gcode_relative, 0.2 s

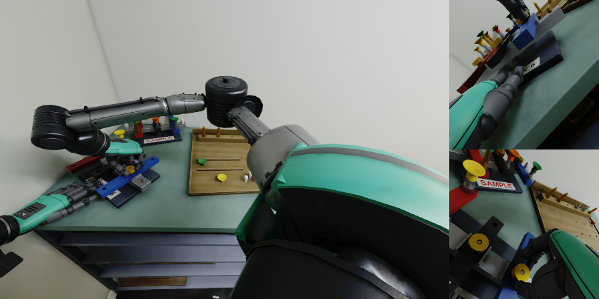R 519 -205 952, 1 -1 -100, 15 -99 1, 17, tips 10 30 124, 24 62 125, 6 62 124, -10 43 56, -22 42 51. L 569 -52 836, 16 -32 -93, -33 88 -35, 23, tips 55 -104 74, 27 -138 102, 5 -146 110, -18 -141 102, -39 -121 88. Base. Head -55 31. Camera 109 -73 1304, 42 -70 -58, -81 -57 11

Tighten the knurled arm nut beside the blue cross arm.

T1 G91 G1 X0.0 Y0.1 Z0.4 A0.0 B0.0 C0.0 S18.5
T1 M100 (thumb) -5.1 -10.6 3.0
T1 M100 (index) 1.0 6.6 1.5
T1 M100 (middle) 0.1 5.7 1.6
T2 G91 G1 X0.0 Y0.0 Z0.0 A0.0 B0.0 C0.0 S10.2
T2 M100 (index) -0.3 -2.0 -2.0
T2 M100 (middle) -0.3 -2.5 -1.3
T2 M100 (little) -0.3 0.0 0.0
M100 (base) 0.2 0.0 0.0
